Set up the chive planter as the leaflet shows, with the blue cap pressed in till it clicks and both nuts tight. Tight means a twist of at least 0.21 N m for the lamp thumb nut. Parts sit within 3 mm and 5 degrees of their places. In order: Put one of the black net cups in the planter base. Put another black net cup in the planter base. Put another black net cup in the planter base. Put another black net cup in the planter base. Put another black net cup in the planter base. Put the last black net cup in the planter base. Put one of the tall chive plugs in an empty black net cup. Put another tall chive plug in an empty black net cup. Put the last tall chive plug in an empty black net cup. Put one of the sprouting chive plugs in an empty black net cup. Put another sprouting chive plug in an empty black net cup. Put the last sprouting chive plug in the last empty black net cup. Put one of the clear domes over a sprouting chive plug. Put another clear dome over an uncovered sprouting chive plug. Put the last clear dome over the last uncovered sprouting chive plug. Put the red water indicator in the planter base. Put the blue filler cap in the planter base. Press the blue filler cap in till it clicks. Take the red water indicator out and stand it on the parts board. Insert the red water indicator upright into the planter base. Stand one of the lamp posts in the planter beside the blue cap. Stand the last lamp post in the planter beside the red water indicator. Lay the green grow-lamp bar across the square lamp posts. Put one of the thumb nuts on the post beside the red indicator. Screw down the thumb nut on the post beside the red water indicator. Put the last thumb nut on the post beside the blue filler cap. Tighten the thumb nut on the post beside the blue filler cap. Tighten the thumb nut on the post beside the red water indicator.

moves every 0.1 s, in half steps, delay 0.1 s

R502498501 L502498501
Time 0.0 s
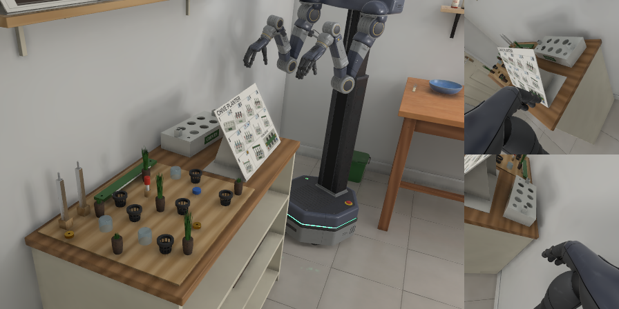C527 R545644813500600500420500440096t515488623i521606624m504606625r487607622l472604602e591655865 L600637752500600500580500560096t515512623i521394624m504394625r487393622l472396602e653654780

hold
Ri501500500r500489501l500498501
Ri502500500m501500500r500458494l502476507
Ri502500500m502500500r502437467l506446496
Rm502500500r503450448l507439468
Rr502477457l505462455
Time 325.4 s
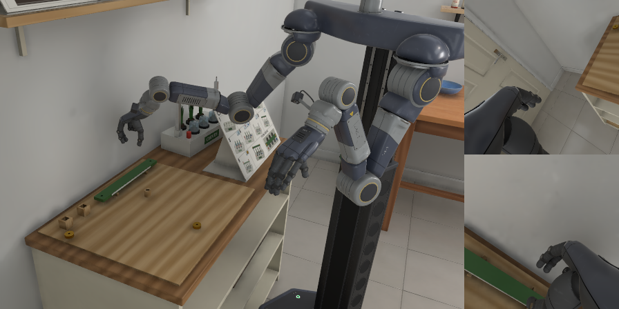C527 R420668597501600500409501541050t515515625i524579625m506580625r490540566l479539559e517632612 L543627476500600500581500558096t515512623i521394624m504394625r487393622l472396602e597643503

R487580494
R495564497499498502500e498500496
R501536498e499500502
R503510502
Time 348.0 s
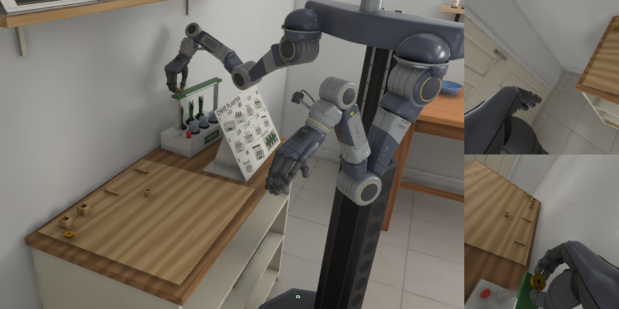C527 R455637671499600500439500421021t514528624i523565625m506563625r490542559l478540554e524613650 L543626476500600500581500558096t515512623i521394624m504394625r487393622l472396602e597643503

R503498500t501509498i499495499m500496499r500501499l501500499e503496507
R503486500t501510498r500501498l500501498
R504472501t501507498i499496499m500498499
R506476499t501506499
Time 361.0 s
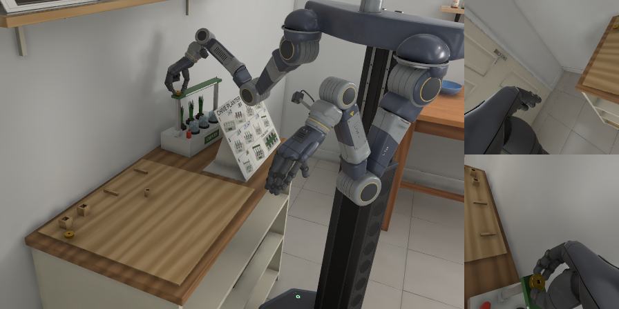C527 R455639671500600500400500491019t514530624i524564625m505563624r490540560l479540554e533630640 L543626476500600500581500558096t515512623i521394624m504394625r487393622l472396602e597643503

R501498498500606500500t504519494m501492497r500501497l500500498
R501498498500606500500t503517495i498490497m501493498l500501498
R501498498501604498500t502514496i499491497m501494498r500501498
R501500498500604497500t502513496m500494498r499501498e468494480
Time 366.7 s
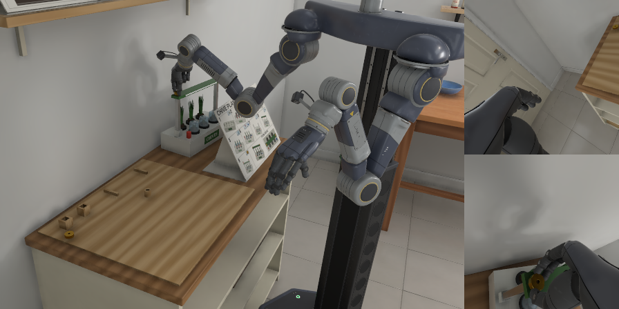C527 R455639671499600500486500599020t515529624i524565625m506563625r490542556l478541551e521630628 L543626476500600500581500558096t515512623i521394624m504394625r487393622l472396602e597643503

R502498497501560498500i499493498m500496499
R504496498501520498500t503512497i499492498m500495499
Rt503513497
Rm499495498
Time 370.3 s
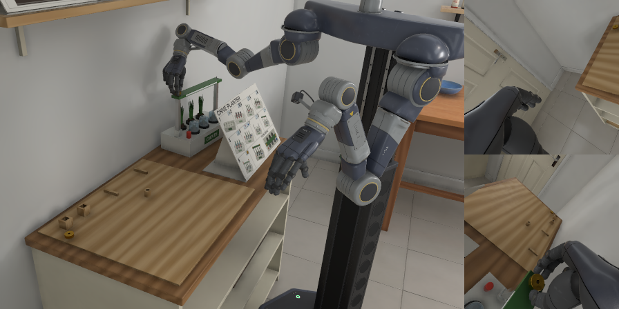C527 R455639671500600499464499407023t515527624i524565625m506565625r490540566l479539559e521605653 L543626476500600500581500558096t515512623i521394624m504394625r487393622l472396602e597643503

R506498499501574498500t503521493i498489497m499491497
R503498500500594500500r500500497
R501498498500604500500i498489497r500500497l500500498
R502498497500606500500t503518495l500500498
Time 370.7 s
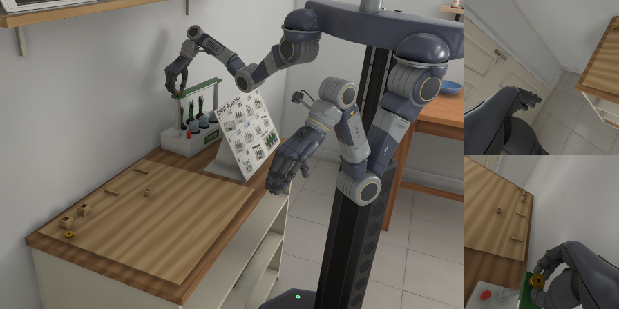C527 R455639671500600500417500444019t514530624i524565625m506564624r490540562l479539556e531623647 L543626476500600500581500558096t515512623i521394624m504394625r487393622l472396602e597643503

R504498498500604500500t503516495i498490497m500493497r500500497l500501498
R503498500500604500500t503515496m500494498l500501498
R501498498500606500500t503513496i499492498m500495498r500501497l500501498
R501498498500606500500t503512497m500496499l500501498
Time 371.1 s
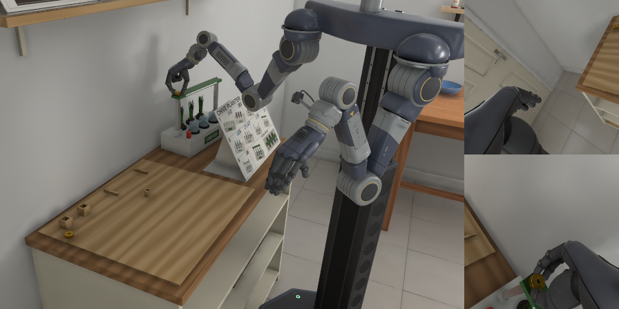C527 R455639671500600500402500521020t514529624i523564625m506563624r490540559l479540554e535633635 L543626476500600500581500558096t515512623i521394624m504394625r487393622l472396602e597643503

R501498498501604498500t502511497i499493498r500501498l500501498e481508472
R501498498501604498500
R501498498501606498500t502510498m500497499r499501499
R501498498501606498500t502509498i499494498e441472490
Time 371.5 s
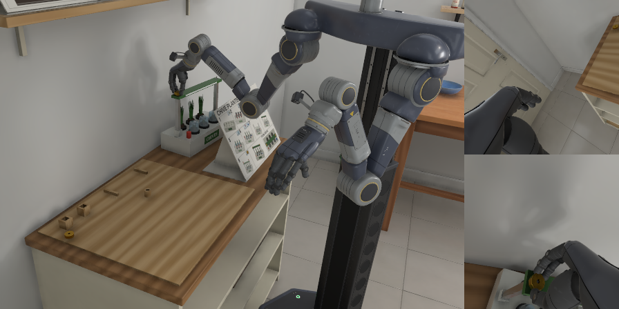C527 R455639671499600499448500585020t514529624i524564625m506564625r490541557l478541551e528633630 L543626476500600500581500558096t515512623i521394624m504394625r487393622l472396602e597643503

R501498498500606497500r500501499
R501498498500598497500i499495499r500501499
R501498498501560498500
R504496498501520498500
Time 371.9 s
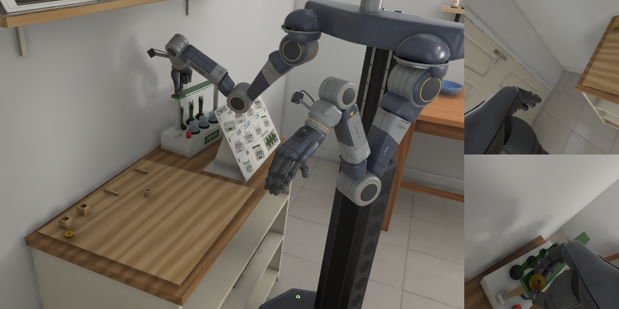C527 R455639671499600500519500598021t514528624i524564625m506564625r490542556l478542551e516626628 L543626476500600500581500558096t515512623i521394624m504394625r487393622l472396602e597643503

Rt502508498m500498499
R503498500t502506499i500496499
R503498500m500499500r500500501
Rl500500501
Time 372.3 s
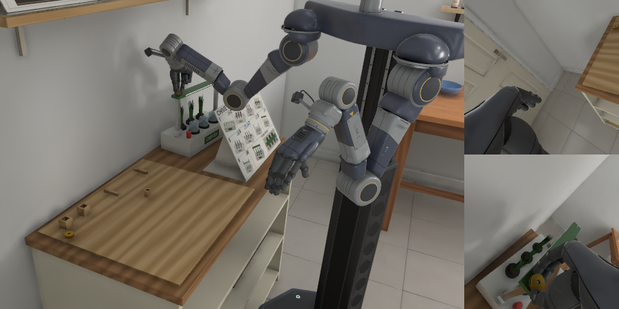C527 R455639671500600500522500598021t514528624i524564626m506564625r490542556l478542551e516626628 L543626476500600500581500558096t515512623i521394624m504394625r487393622l472396602e597643503

Rt501505499i499497499
R503496500t500502500i500499500m500499500l501500500
R503492500500492500500t500499500i500501500m500501500r500500499l500500499
R503494500500456500500t500498500i500502500m500502500
R503496500500420500500t500497500i500503500m500504500
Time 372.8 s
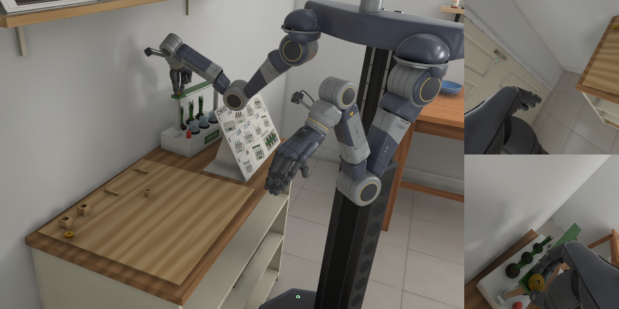C527 R455638671500600500515500599023t514527625i524566626m506565625r490542557l478542551e518628628 L543627476500600500581500558096t515512623i521394624m504394625r487393622l472396602e597643503

R506498499500404500500t500496500i500504500e563536515
R506498499499400502500r500499502l500500501
R504498501499400502500m500501500
R503498500500402500500t501500500m500501500r500499506l501498505
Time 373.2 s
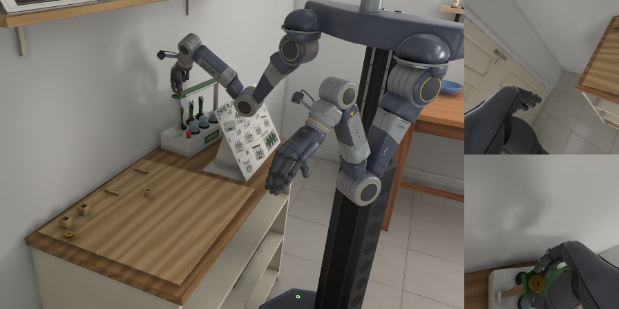C527 R455638671500600500445500584031t514523625i524569626m506568625r490542557l478542551e530634631 L543626476500600500581500558096t515512623i521394624m504394625r487393622l472396602e597643503

R503498500500402500500r500499504l502497505
R503498500499402502500l501498505e520488537
R502498501499400502500r500500502l500500504
R504498501499400502500r500500502
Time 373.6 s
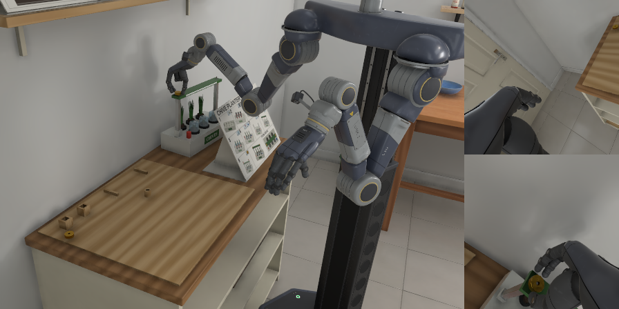C527 R455638671501600501403501523031t515523625i524570626m506569625r490540562l479539557e534632639 L543627476500600500581500558096t515512623i521394624m504394625r487393622l472396602e597643503

R504498501497402500500m500501500r500500502
R503498500497402500500r500500502
R503498500499400502500r500500502
R503498500499400502500r500500502
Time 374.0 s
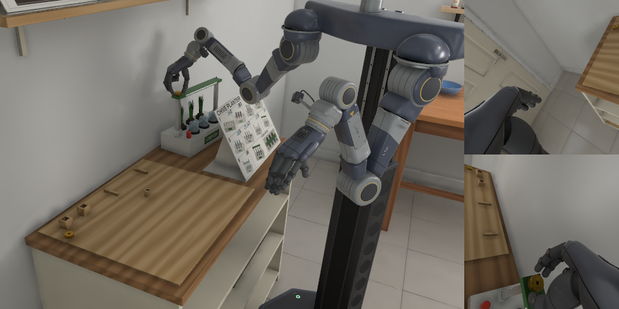C527 R455638671500600500413500450032t515523625i524570626m506570625r490540564l478539559e529620649 L543626476500600500581500558096t515512623i521394624m504394625r487393622l472396602e597643503

R503496500500404500500
R503496500500410500500
R506496499499442502500
R506498499499480502500
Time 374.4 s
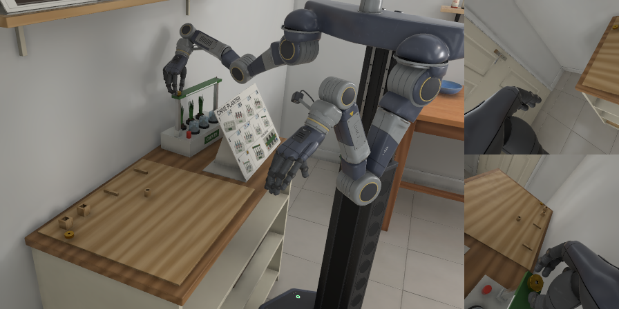C527 R454638671500600500466500406032t515523625i524570626m506570625r490540566l478539559e519602654 L543626476500600500581500558096t515512623i521394624m504394625r487393622l472396602e597643503

hold
hold
Rt500504500i500495500m500497500
R503502500t500506500i500494500m500495500
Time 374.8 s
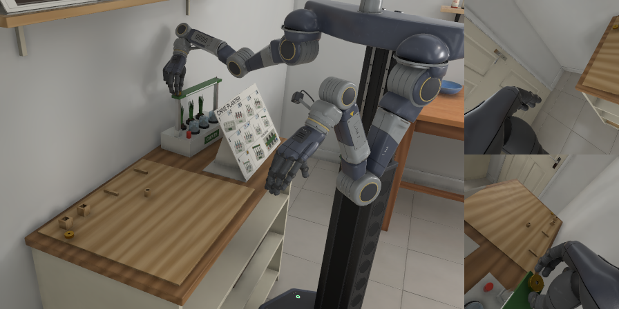C527 R455638671500600499469499405031t515524625i524570626m506570625r490540566l478539559e518602654 L543626476500600500581500558096t515512623i521394624m504394625r487393622l472396602e597643503

R503504500500502500500t500506500
R506502499500508500500t500504499i499497499m500498499
R506500499502526501500t501509497i499495498m500497498r500500498l501500498
R504500501500548500500t501513496i499493498m500495498r500500497
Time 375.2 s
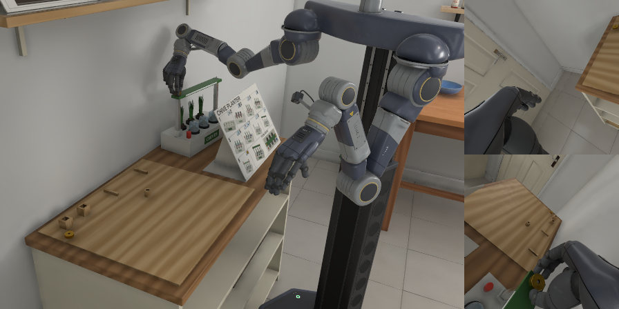C527 R455639671500600500464500407022t515528625i524565626m506566625r490540566l478539559e521606653 L543627476500600500581500558096t515512623i521394624m504394625r487393622l472396602e597643503

R504500501500574500500t502513496l501500497
R503498500500596500500t502515496i499492498m500493498r500500497e554584472
R504498498500604500500t503516496r500500497l500500498
R504500498500604500500t503517495i498491497m500492497r500500497l500500498
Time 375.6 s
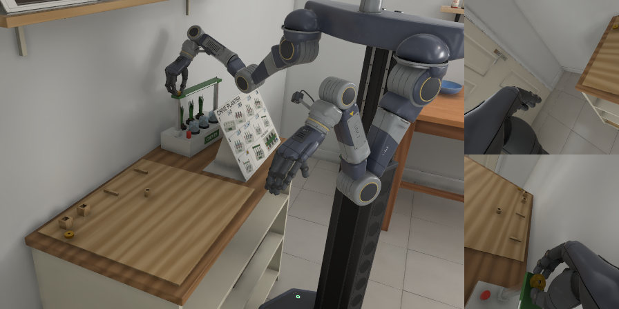C527 R455639671500600500417500444019t514530624i524563625m506565625r490540562l479540556e531623647 L543626476500600500581500558096t515512623i521394624m504394625r487393622l472396602e597643503

R501498498500604500500r500500497l500501498
R501498498500606500500t502515495i498492497m500493497l500501498
R501498498500606500500t502513496i499493498m500494498r500501497l500501498
R503498500500604500500i499494498l500501498
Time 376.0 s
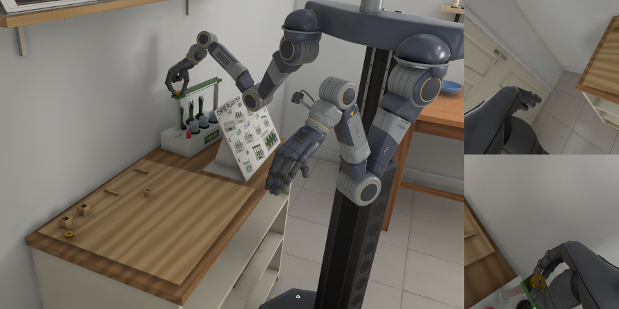C527 R455639671500600500402500522019t515530624i524563625m506565624r490540559l479541553e535634636 L543627476500600500581500558096t515512623i521394624m504394625r487393622l472396602e597643503

R503498500500604500500l500501498e481506472
R503498500501606498500t503513496r499501499
R503498500501606498500
R501498498500606500500r499501499
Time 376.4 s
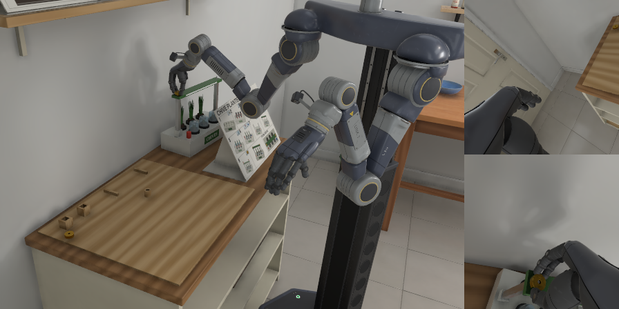C527 R455639671500600500448500585020t515530624i524564625m506565625r490541557l478542551e529633630 L543626476500600500581500558096t515512623i521394624m504394625r487393622l472396602e597643503

R501498498498606499500e433460494
R501498498500598497500
R503496500501560496500
R504496498501520498500t502514496i499493498m499493498r500501499
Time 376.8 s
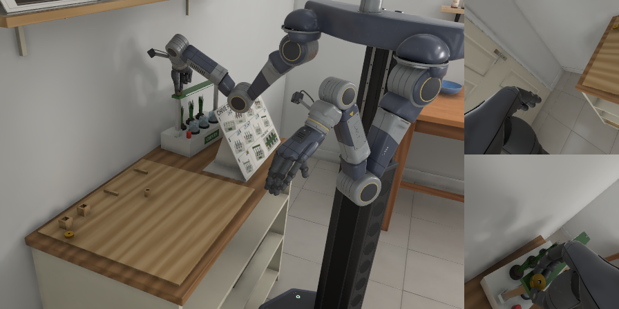C527 R455639671500600500519500598020t515530624i524564625m506565625r490542556l478542551e516626628 L543627476500600500581500558096t515512623i521394624m504394625r487393622l472396602e597643503

hold
hold
hold
R503498500
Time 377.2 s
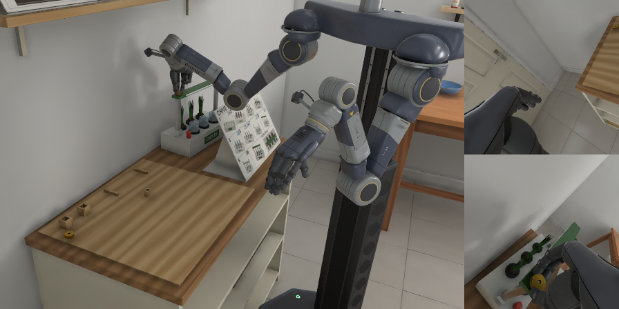C527 R455639671500600500522500597019t515530624i524563625m506565625r490543556l478542551e516626628 L543626476500600500581500558096t515512623i521394624m504394625r487393622l472396602e597643503

R503496500t501507498i499497499m500497499
R503492500t500499500i500500501m500500501
R503492500499476502500t500498500i500502500m500502500
R504494501499436502500t500498500i500503500m500503500
R504496501500410500500t500497500i500504499m500504499
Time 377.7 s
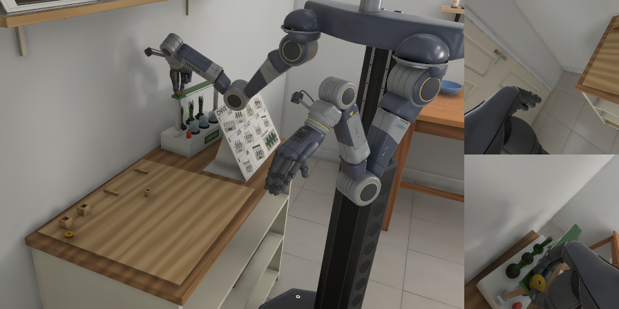C527 R455638671500600500508500600023t515528624i524565625m506567625r490543556l478542551e520629629 L543627476500600500581500558096t515512623i521394624m504394625r487393622l472396602e597643503

R506498499500402500500i500503500e560532516
R504500498500400500500m500501500
R503500500500400500500t500499500i500501500r500498502l500499502
R502498501499400502500t500499500r500499504l501498503
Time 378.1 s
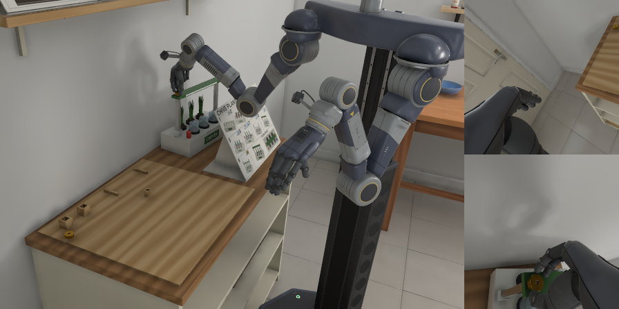C527 R455638671501600500438500578029t515525624i524568625m506570625r490543556l478542551e532634632 L543626476500600500581500558096t515512623i521394624m504394625r487393622l472396602e597643503

R503498500499402502500r500497505l501498505
R503498500499402502500t500499500i500501500m501500500r500499506l500499503
R503498500499400502500l500500502e504470547
R504498501499400502500r500501503l500500502
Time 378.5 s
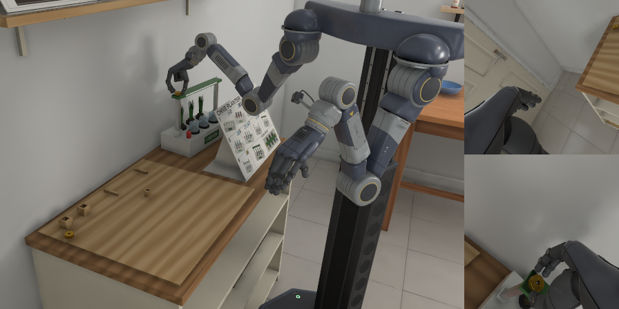C527 R455638671501600501401500514030t515525624i524569625m506570625r490540562l478539556e535631640 L543626476500600500581500558096t515512623i521394624m504394625r487393622l472396602e597643503

R504498501497400500500r500500502
R503498500497400500500r500500502
R503498500499402502500r500500502l501500502
R503498500499402502500
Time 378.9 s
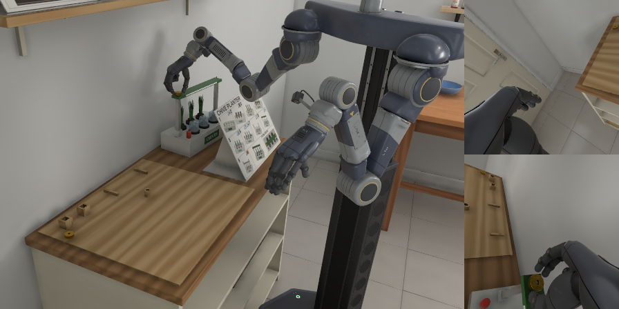C527 R455638671500600500419500441030t515524624i524570625m507570625r490540565l478539558e528618650 L543626476500600500581500558096t515512623i521394624m504394625r487393622l472396602e597643503

R503496500500404500500
R504496498500424500500
R504496498499462502500
hold
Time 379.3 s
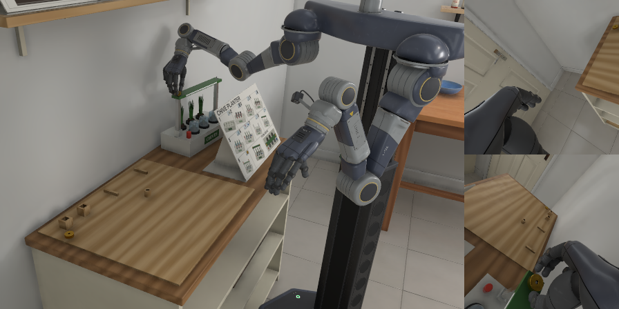C527 R455638671500600499468499405030t515524624i524570625m507570625r490540566l479539559e519602654 L543627476500600500581500558096t515512623i521394624m504394625r487393622l472396602e597643503

hold
hold
hold
R503502500t500502500i499498500m500497500
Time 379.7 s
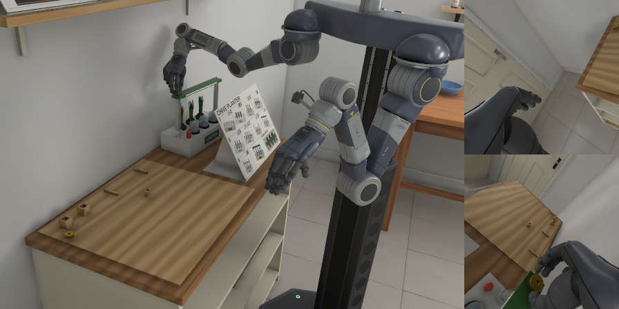C527 R455638671500600499469499405030t515524624i524570625m507570625r490540566l479539559e519602654 L543626476500600500581500558096t515512623i521394624m504394625r487393622l472396602e597643503

R503502500500502500500t500504500i499496500m500495500
R503502500502504501500
R506502499502508501500t500503500i500496500m500497500
R506500499500524500500t500504499i500499500m500498499
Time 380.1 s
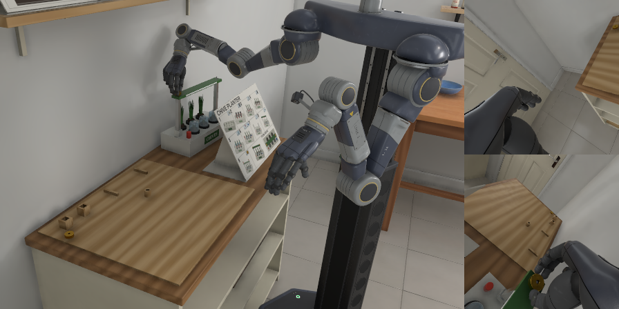C527 R455639671499600500467500406024t515527624i523566625m507565625r490540566l479539559e520604654 L543627476500600500581500558096t515512623i521394624m504394625r487393622l472396602e597643503

R504500501500546500500t502518495i499493498m499492497r500500497l500500498
R504500501500568500500t504530489i498487496m499486494
R504498498500584500500t504529488i498485495r500500497l501500497e549574476
R504498498500590500500t504524491r500500497
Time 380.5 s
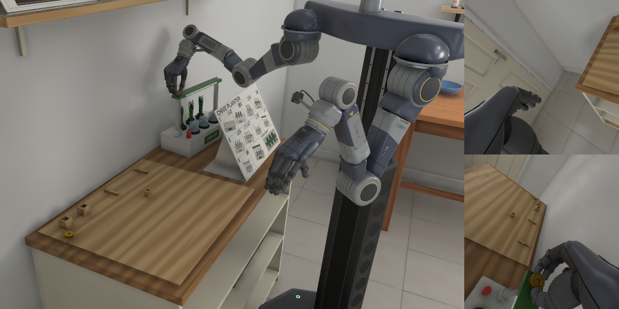C527 R455639671500600500432500427018t514531623i524566625m506563624r490540564l479539557e528617650 L543626476500600500581500558096t515512623i521394624m504394625r487393622l472396602e597643503

R504498498500590500500r500500497l501501498
R501498498500592500500t504520493i498487496m500489496r500500497l500500498
R501498498500592500500t504518494i498490497m500491497r500500497l500500498
R501498498500590500500t504515496i499491498m500492498l500500498
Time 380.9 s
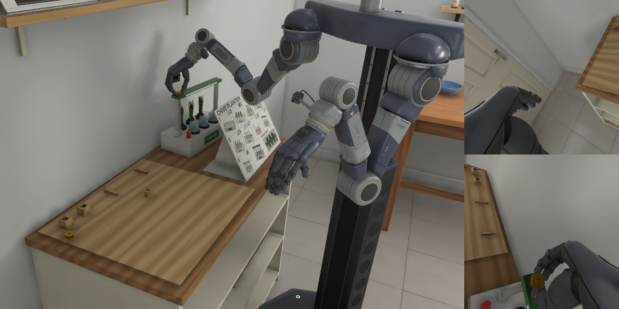C527 R455639671500600500401500488018t514531623i524565625m506563624r490540561l479540555e535630641 L543626476500600500581500558096t515512623i521394624m504394625r487393622l472396602e597643503

R501498498500590500500t504513496i499492498m499494498r500501497l500501498
R503498500500590500500t503511497l500501498e496518470
R503498500500584500500t503510497i499494498m500496498
R501498498500552500500t503508498r500501499l500501499
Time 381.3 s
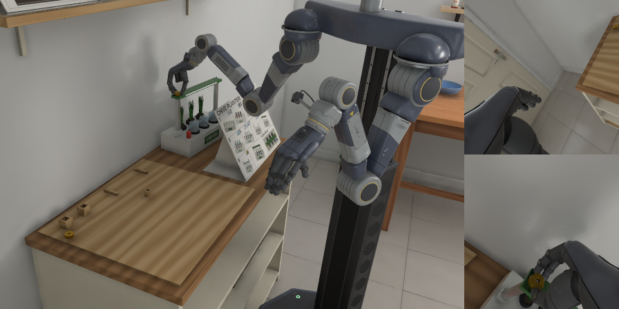C527 R455639671500600500415500553019t514530624i524565625m506562625r490541557l478541552e534635634 L543627476500600500581500558096t515512623i521394624m504394625r487393622l472396602e597643503

R501498498500518500500m500497499l500501499
Rt503508498i499495499r500501499
Rt503507498i499496499m500498499r499501499
Rt502506499i499497499r500501499
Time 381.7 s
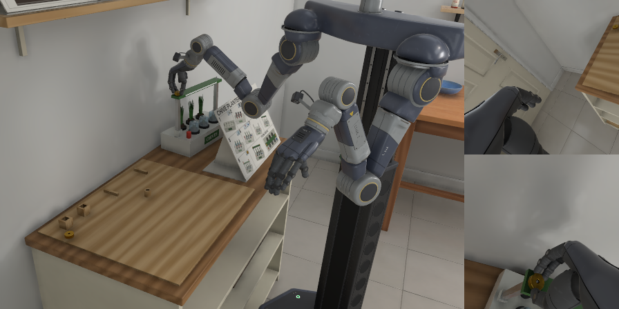C527 R455639671499600500425500566019t514530624i524565625m506563625r490542556l478542551e534635633 L543626476500600500581500558096t515512623i521394624m504394625r487393622l472396602e597643503

R502494497t501502500i500499500m500499500r500500501
R502492497500492500500t500499500i500501500m500501500r500499501
R503494500500456500500t500498500i500502500m500502500
R503496500500420500500t500497500i500503500m500503500
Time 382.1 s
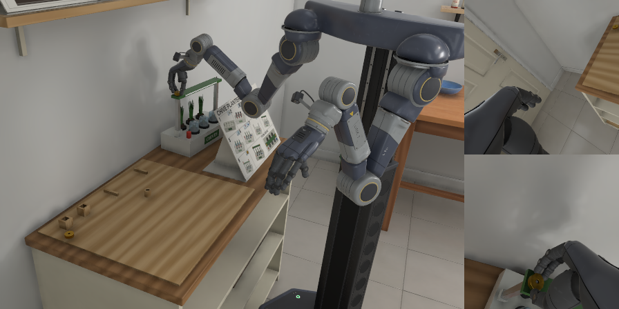C527 R455639671500600500420500560022t514528624i524566625m506564625r490542557l478542551e534634634 L543627476500600500581500558096t515512623i521394624m504394625r487393622l472396602e597643503

R504496501500404500500t500497500i500503500m500503500
R504496501500400500500i500501500e501468547
R504498501499400502500m500503500r500500502l500499501
R503500502499402502500r500500504l501497503
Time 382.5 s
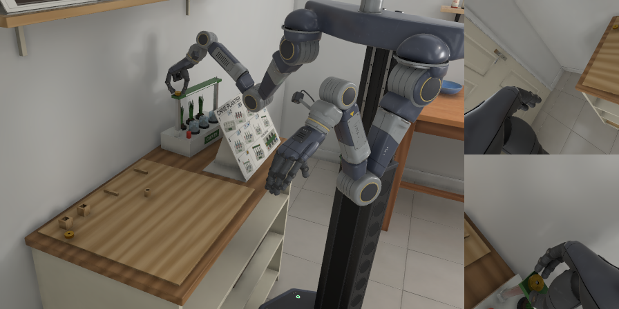C527 R455638671501600500400501492028t514525624i524569625m506567625r490541557l478542551e534628644 L543626476500600500581500558096t515512623i521394624m504394625r487393622l472396602e597643503

R503498500499402502500i500501500m500502500r500499503l501498505
R503498500499408502500t501499500r500498504l500499503
R503496500499444502500r500498503l500500502
R504496498r500499503l500500502
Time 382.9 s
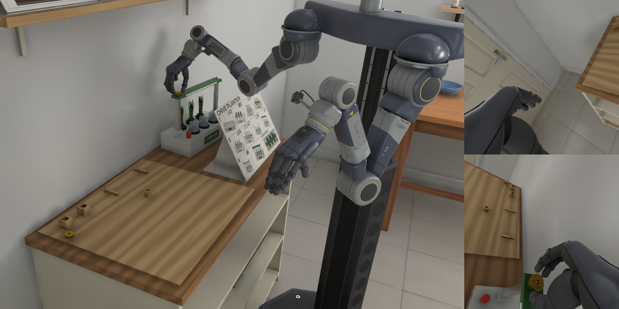C527 R455638671500600499429500430030t515524624i524570625m506569625r490540562l478539555e527615651 L543626476500600500581500558096t515512623i521394624m504394625r487393622l472396602e597643503

R506498499502498501500r500500502
Rr500500502
R504498501500500500500r500501502l501500502
hold
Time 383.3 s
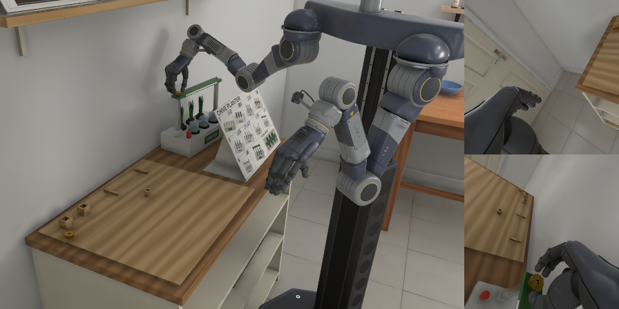C527 R455638671499600500431500428031t515524624i524570625m506569625r490539565l478539557e528615651 L543626476500600500581500558096t515512623i521394624m504394625r487393622l472396602e597643503

R501500498t500503500i500496500m500496500l500500502
R501502498t500504500i500495500
R502504497t500504500m500495500l500500501
R504502498t500504500i500495500m500495500
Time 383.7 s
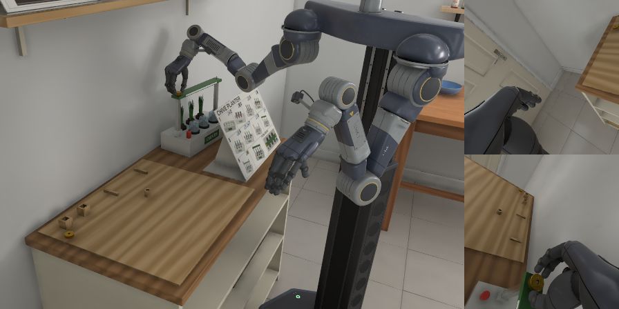C527 R455639671500600500431500428024t515527624i524566625m506566625r490540566l478539559e527616651 L543626476500600500581500558096t515512623i521394624m504394625r487393622l472396602e597643503

Rt500499500i500495500m500495500
Ri499500500m500498500
R503500500500504500500t501511497i499496498m500496498r500500499l500500499
R503500500500524500500t502524493i498491497m500492496r500500497l500500497
